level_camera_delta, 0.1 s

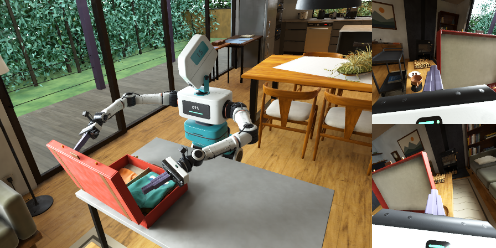R -606 649 1082, -26 25 -93, -82 46 35, 0. L -203 648 751, -80 13 -58, -59 -21 78, 0. Base. Camera 1672, -3 45 89, 100 7 0

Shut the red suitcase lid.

R487496484496498513500 L490497489499501502502 B500500500
